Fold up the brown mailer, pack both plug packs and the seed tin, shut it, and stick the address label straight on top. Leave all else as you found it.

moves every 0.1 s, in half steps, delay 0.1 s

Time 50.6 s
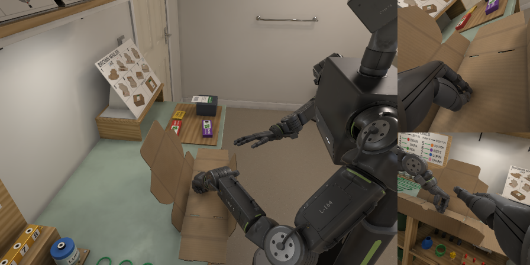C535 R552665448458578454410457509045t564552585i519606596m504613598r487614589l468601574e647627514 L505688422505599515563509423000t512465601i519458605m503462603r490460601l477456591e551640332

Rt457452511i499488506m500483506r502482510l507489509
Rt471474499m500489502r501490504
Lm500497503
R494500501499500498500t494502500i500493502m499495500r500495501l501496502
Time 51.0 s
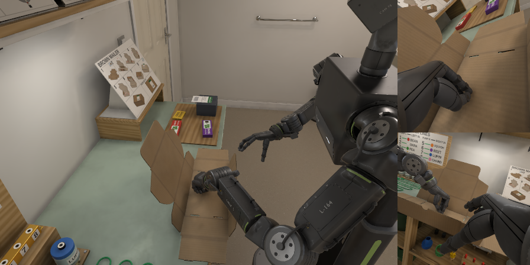C535 R552665448458578454410457509081t519494605i518590604m504592605r489593602l475590584e647627514 L505688422505599515563509423000t512465601i518458605m503462603r490460601l477456591e551640332

R471504518488500495500t497510500i500488501m499491500r500491500l501494504 Lt499499500m500497502
R444510535475500491500t498515501i500487501m500488500r500488500l501492505e441488542 Li500503499
R425512550465500490500t499512500i500489500m500488500r500488500e425484550
R416512555462500489500t500504500i500496500m500488500r500488500l500494503e422484545
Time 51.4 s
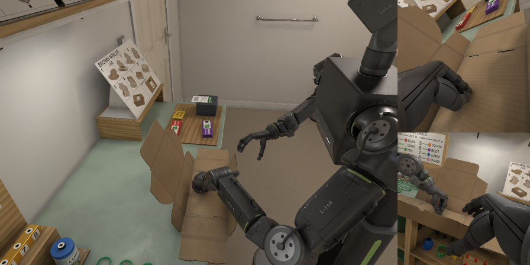C535 R546666451461575446409461513063t513503605i518576606m503580605r489580602l477582589e639625519 L505688422505599515563509423000t512465601i518458605m503462603r490460601l477456591e551640332

R416512555462502489500t500504500i500497500m500495500r500495500l500495502e430490534 Lm499496503
R416512555464502488500t500503500i500497500m500495500r500495500l500495501e435498522 Lt499499500
R418512554464502488500t500499500i500501500m500499500l500495501e440506512
R418512554463502491500t500508500i500497500m500497500
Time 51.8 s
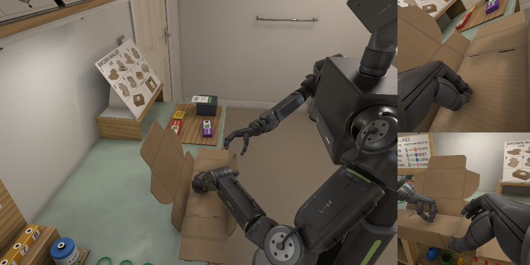C535 R534668459465564432407471520052t513507605i518572606m503572605r489573602l477575592e629624524 L505688422505599515563509423000t512465601i519459605m503463602r490460601l477456591e551640332

R419512551463502491500t500501500i500499500m500499500e447524495 Lt499500500
R419514551462502489500t500506500i500498500m500498500e447532486
R419516549464502488500t500498500i500499500m500499500e446540477
R417516548465504490500e445548466
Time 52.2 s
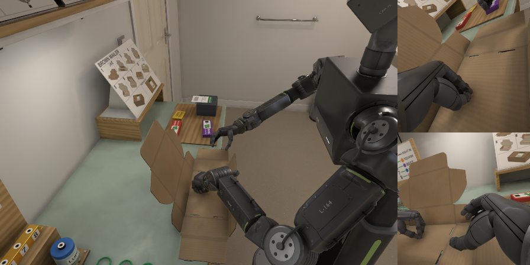C535 R517670470469546417405484526046t513512605i518570606m503570605r489570602l477572592e617630522 L505688422505599515563508423000t512465602i519459605m503463602r490460601l477456591e551640332

R406518537474508494500e439560451 Lm499495503
R395522528482514501500e433570436 Lt499500499
R387526518489520506500e424566428
R383526516493522508500m500501500
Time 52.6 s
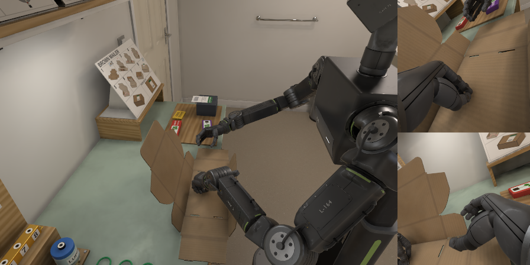C535 R500673476466533412406491533048t513509605i518570606m503569605r489570602l477572592e605641512 L504688422505599515563508423000t512466601i519459605m503463602r490460601l477456591e551640332

R383526516495524507500
R388524509495520507500
R409520472492506502500
R438514436492490498500
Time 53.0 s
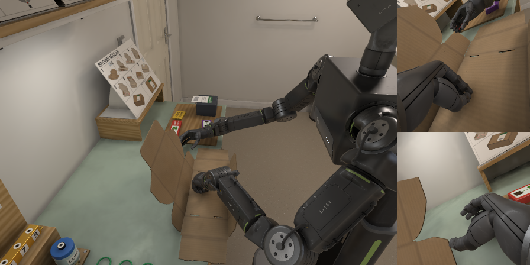C535 R480677478455527415411489544048t513509605i518570606m503570605r489570602l477572592e588647498 L504688422505599515563508423000t512466601i519459605m503463602r490460601l477456591e551640332

R482508434495484496500
R523504455497482495500
R548502476497484495500
R556502478495484496500
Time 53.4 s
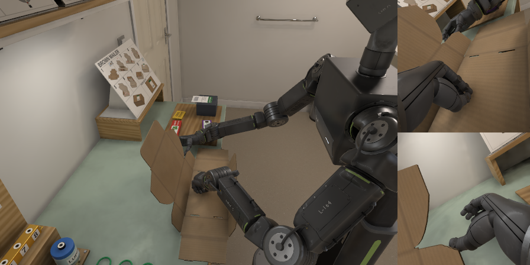C535 R478679469464524410407493535048t513509605i518570606m503570605r489570602l477572592e586647497 L504688422505599515563509423000t512466601i519459605m503463602r490460601l477456591e551640332

R554500473e542502523
R552500465
R542500456
R532500446
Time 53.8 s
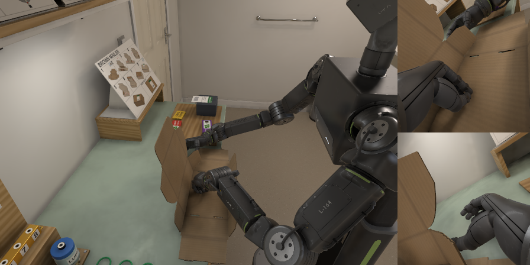C535 R487679464469523408405495530047t513510605i518570606m503570605r489570602l477572592e593648500 L504688422505599515563508423000t512466601i519459605m503463602r490460601l477456591e551640332

R515498439t500497500
R504498436
R492500436
R485500440t500497499
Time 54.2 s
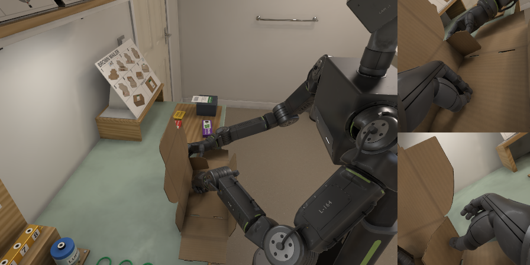C535 R490679455470523408405495530047t512510605i518570606m503570605r489570602l477572592e595649498 L504688422505599515563508423000t512466601i519459605m503463602r490460601l477456591e551640332

R486500458
hold
Rt501499500
hold
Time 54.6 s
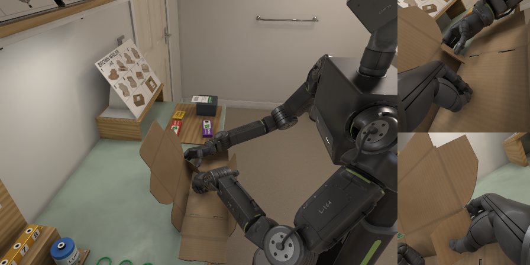C535 R488679447470523408405495530050t512507604i518570606m503570605r489570602l477572592e593650495 L504688422505599515563509423000t512466601i519459605m503463602r490460601l477456591e551640332

Rt501500501
Rt500504501i500498500m500497500r500497500l500498500 Lm498494503
R503500494t500510501i500492500m500492500r500492500l500493500
R506500490t500512500i500489500m500488500r500488500l500489500
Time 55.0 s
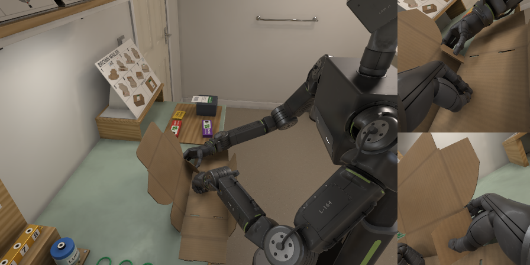C535 R488679447470523408405495530045t513510605i518568606m503567605r489567602l477569592e593650495 L504688422505599515563509423000t512466601i519459605m503462602r490460601l477456591e551640332

R508500486t500511500i500501500m500488500r500488500l500490500
R510500485t500500499i500498499m500494500r500494500 Lm499495503
R512500484t500505499i500494499m500502500
R511500483t501511497i500486497m500501498
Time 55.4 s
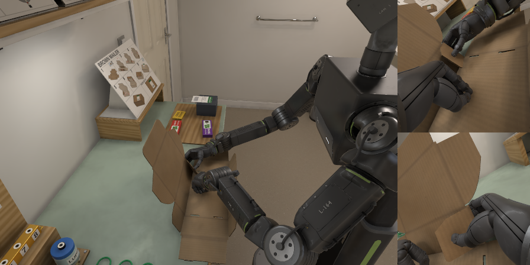C535 R490679445470523408405495530031t513517604i517563605m503558605r489557602l477559592e594651495 L504688422505599515563509423000t512466601i519459605m503462602r490460601l477456591e551640332

R509500484t502519495i500487497m500499498
R509500484
R510500485t501513496i500489498m500494499r500496500l500495500
R510500485t500507499i500489498m500494500r500495500l500494500
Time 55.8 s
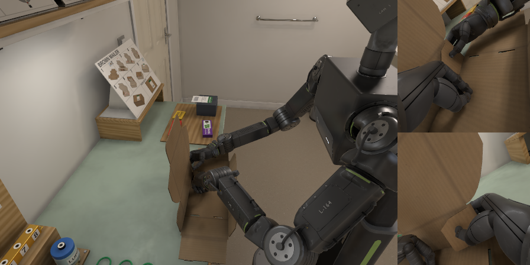C535 R491679443469523408405495530011t514532601i518554603m503557604r489557602l477559592e595651494 L504688422505599515563509423000t512466601i519459605m503462602r490460601l477456591e551640332

Rt499500501i500491498m500496500r500495500 Lm499496503
Ri499493498m500498500r500496500l500496499
Rt500502500i499492498m500498500
Rt501506498i499492498m500498500
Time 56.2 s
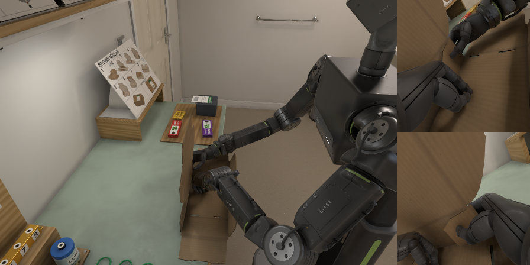C535 R492679442469523408405495530006t513532601i517550603m503552603r489551603l476553592e596652494 L504688422505599515563508423000t512466601i519459605m503462602r490460601l477456591e551640332

R502500495t501508498l501499500
Rt502510497i500490497m500496499r501496498
Ri500489497m500495499l501498500
hold
Rt501508498m500495499r500497499e503506489
Rt501506499i500493498m501496499r500498499e508514473
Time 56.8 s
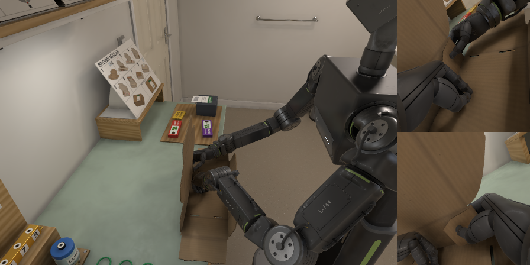C535 R492679442469523408405494530004t513533602i518549605m503550604r490550602l477552592e597652494 L504688422505599515563508423000t512466601i519460605m503462602r490461601l477456591e551640332

Rt501503500i500495499m501497499e514522456
Rt501500500i500497499m500499499r500499500e516528441
Rt501498500i500498499e516530430
Rt500497501i500499500m500499500r500499500e512530418
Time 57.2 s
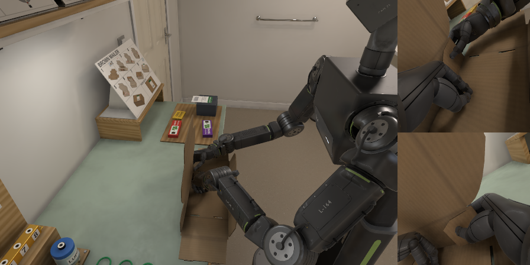C535 R492679442470523408405494530006t513530603i518549605m503550604r489550602l477552592e600656485 L504688422505599515563508423000t512466601i519460605m503462602r490461601l477456591e551640332

Rt500497501i500501501m500500501l500499500e509522424
Rt500499501i500499500
Rm500499500
Lt499499500
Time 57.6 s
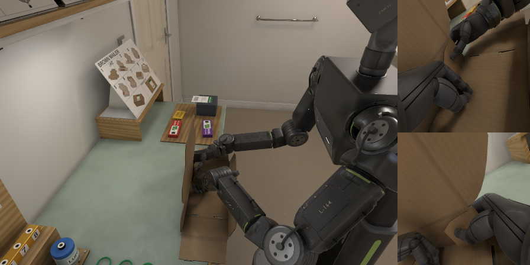C535 R492679442470523408405494530010t513528604i518549605m503550605r489550602l476552592e601659476 L504688422505599515563509423000t512466601i519459605m503462602r490460601l477456591e551640332

Rm500498500
Rr501500500
Rm500499500r501500500
R502502499i500499500r499500500l500499500
R501502502t500499500i500501500m500501500r499500500l500501500
R503502510m500502500r499501500
R503502519t500498500i500502500m500502500r500502500l500502500
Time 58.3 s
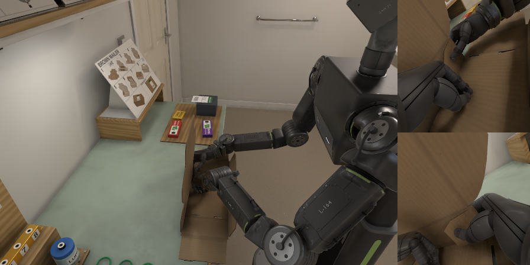C535 R492679442470523408405494530010t513527604i518550605m503550606r489551602l477553592e601659476 L504688422505599515563509423000t512466601i519459605m503462602r490460601l477456591e551640332

R503500535t500497500i500502500m500503500r500503500l500503500
R506500549t500495500i500505500m500505500r500505500l499505500
R508500564t500490499i500511499m500511499r501508500l500509500
R511500578t500483499i499517499m500513499r501511500l500512500e505490538
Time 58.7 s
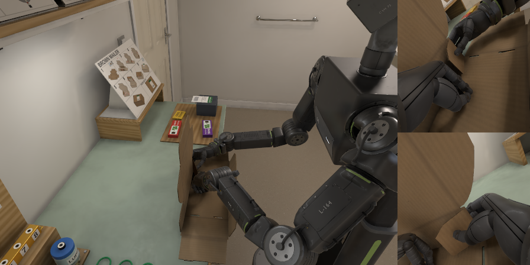C535 R493679449470523408405495530021t512522605i518556606m503555606r489556603l476557592e601658479 L504688422505599515563509423000t512466601i519459605m503462602r490460601l477456591e551640332

R534500575t500487499i499519498m500513499r501510500l501511500
R565500565t500493500i500508500m500508500r500509499l501508499
R592502555i500501500
R602500549i500497501l500502500
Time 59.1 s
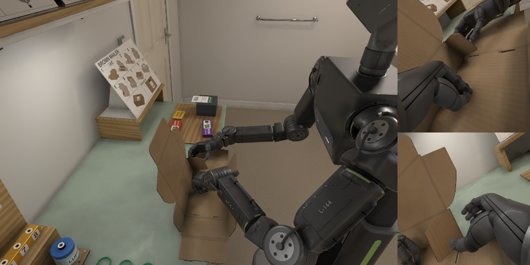C535 R498679460469523408405495530050t512509604i517573604m503569605r490567602l477570592e606657484 L504688422505599515563508423000t512466601i519459605m503462602r490461601l477456591e551640332

R597500540506496499500
R589498529516492496500i500499500
R580496520523488492500i500499500
R575494512530484488500
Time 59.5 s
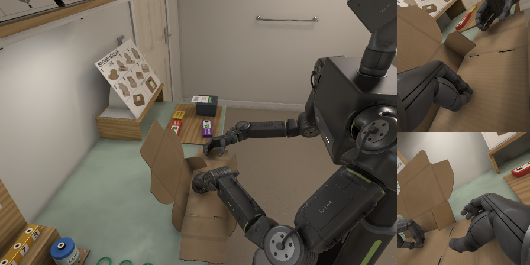C535 R516679468471527408404495529049t512509604i518570605m503570605r490570602l477572592e622655489 L504688422505599515563509423000t512466601i519459605m503462602r490460601l477456591e551640332

R569492506533482489500
R568492504534482488500
R566492505534482488500
R568494504534482488500e542440564
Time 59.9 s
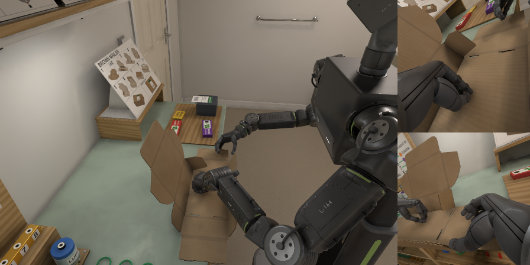C535 R529679470482547413402496519049t512509604i518570605m503570605r490570602l477572592e632647499 L504688422505599515563508423000t512466601i519459605m503462602r490460601l477456591e551640332

R578494496525486491500e554436553 Lt499499500
R591498487513492495500e571442525
R577498458
R548500428
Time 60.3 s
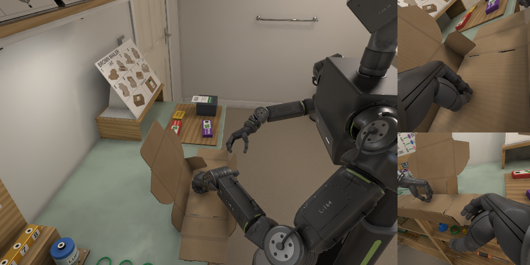C535 R543679471491561421401500511049t512509604i518570605m503570605r490570602l477572592e642637508 L504688422505599515563508423000t512466601i519459605m503462602r490460601l477456591e551640332

R502498433
R467498461
R447498486 Lm500497503
R438500495
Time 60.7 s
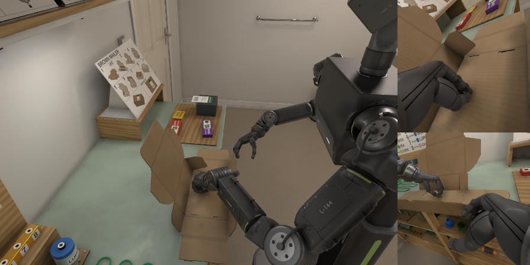C535 R546678461492561421401500510049t512509604i518570605m503570605r490570602l477572592e643638506 L505688422505599515563509423000t512465601i519459605m503462603r490460601l477456591e551640332

R437500489
R439500481 Lm499496503
R448500467
R458498457
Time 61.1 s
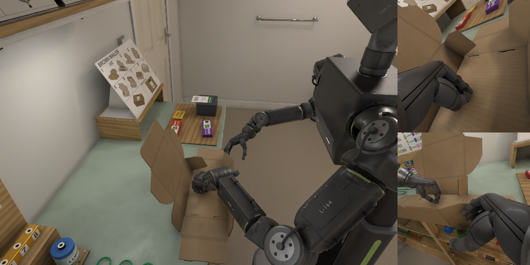C535 R535679459492561421400500510048t512509604i517568605m503570605r490570602l477572592e633644504 L504688422505599515563508423000t512465601i519459605m503462602r490460601l477456591e551640332

R471498447
R482498442i501502500
R491500439
R500500438
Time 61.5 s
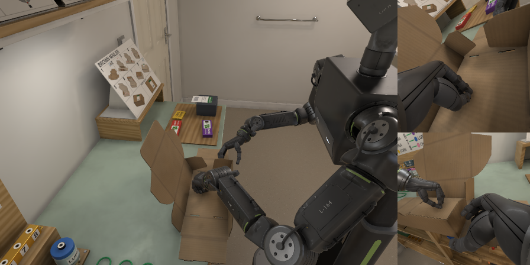C535 R530678451492561421401500510048t512509604i517569605m503570605r490570602l477572592e629648500 L504688422505599515563508423000t512465601i519459605m503462602r490460601l477456591e551640332

R504500452
hold
hold
hold
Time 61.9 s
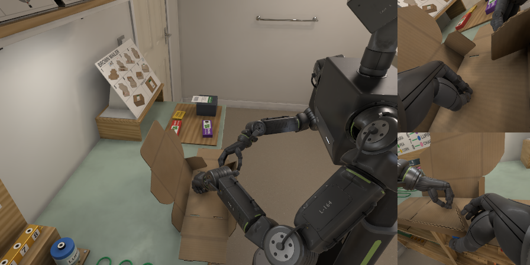C535 R530678443492561421401500510049t512509604i518570605m503570605r490570602l477572592e629651495 L504688422505599515563508423000t512465601i519459605m503462602r490460601l477456591e551640332

Ri500500501
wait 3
R501502497i499499500
hold
Ri499498499
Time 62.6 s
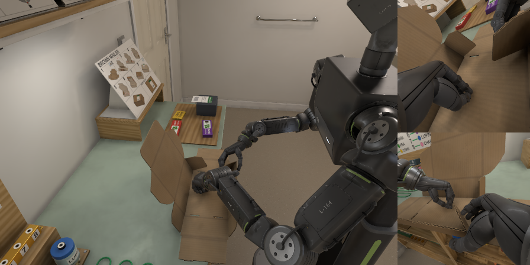C535 R531679443492561421401500510049t512509604i517571606m503570605r490570602l477572592e629651495 L504688422505599515563508423000t512465601i519459605m503462602r490460601l477456591e551640332

hold
hold
Ri500499500
Ri501499500
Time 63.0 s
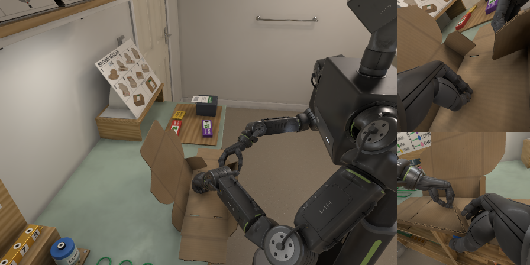C535 R531679443492561421401500510049t512509604i517569605m503570605r490570602l477572592e629651495 L504688422505599515563508423000t512465601i519459605m503462602r490460601l477456591e551640332

R498500496t500505500i501500500m500496500r500496500l500497500 Lt500500499
R495500491t500511500m500490500r500490500l500491500
R492500486t500512500m500488500r500488500l500490500
R490500482t500511500m500488500r500488500l500491499 Lt499499500
R489498483t501503499i500496500m500500499r500500501l500499500
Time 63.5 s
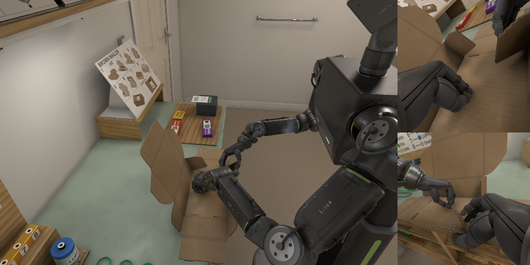C535 R530679441492561421401500510033t512519604i518569605m503559606r490558602l477561592e628652493 L504688422505599515563508423000t512466601i519459605m503462602r490460601l477456591e551640332

R489498483t502510498i500492500m500502499r500504500
R490500485t503517495i499488499m501501499
R493500488t502516496m501497499
Rt502516495i500488498m500492499r500498500l500498500
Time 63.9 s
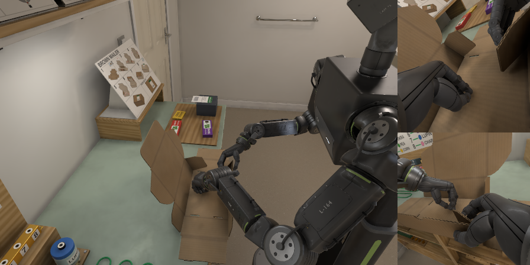C535 R528679439492561421401500510018t513529602i517560605m504560604r490561602l477563592e627653491 L504688422505599515563508423000t512466601i519459605m503462602r490460601l477456591e551640332

Ri500489498m500492499r500493500l499494500
Ri500490498r500493500l499493499
Rt501508498m500496499r500494500l500494499
Rm500497500r500496500l500496500
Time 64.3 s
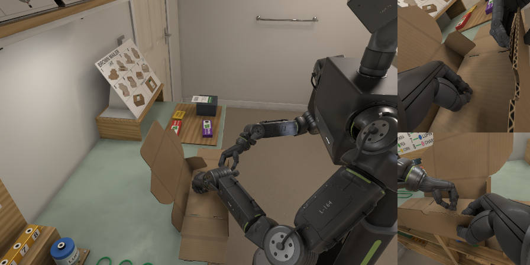C535 R528679438492561421401500510006t513534601i517552604m504552603r490555602l477556592e626653491 L504688422505599515563508423000t512466601i519459605m503462602r490460601l477456591e551640332

Rt501501501i500498500m500499501r500497500l500497500
Rt501502500
Rt501504499i500497499m500499500
Rt501503499i500498499r500499500
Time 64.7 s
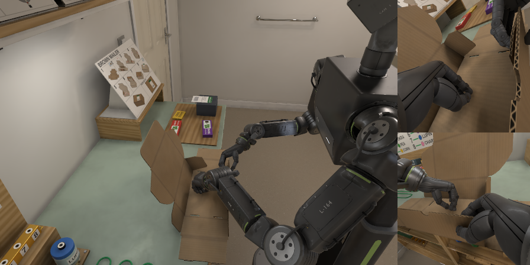C535 R528678438492561421401500510006t513533602i517552604m504551604r490551602l477553591e626653491 L504688422505599515563508423000t512466601i519459605m503462602r490460601l477456591e551640332

Rt500501500i500498500r500497500l500498500
Rt501504499i500497499m500498499
Rt501507498i500495499m500497499l500498500 L504518495e525524512
Rt501505499i500497499m500498500 Le545542523
Rt501506498 Le559554534
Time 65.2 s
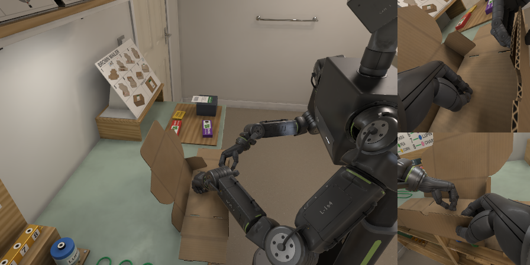C535 R528678438492561421401500510005t513533602i517551604m503550604r490549602l477551591e626653491 L504688422505599515563508423000t512466601i519459605m503462602r490460601l477456591e554643333

Rt501507498i500497499 Le563554541
Ri500496499m500497499r500499500l500499500 Le562550546
Rt500506498
Rt500505498i500497499
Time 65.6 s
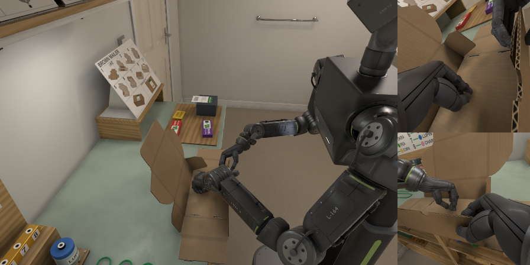C535 R528678438492561421401500510005t513533603i518551604m503550604r490548602l477550591e626653491 L505688422505599515563508423000t512466601i519459605m503462602r490460601l477456591e563651340

Rt500501500i500499500m500498500l500499500
Rt500500501i500500501m500499500
Rt500501500
Rt500502500r500499500l500499500
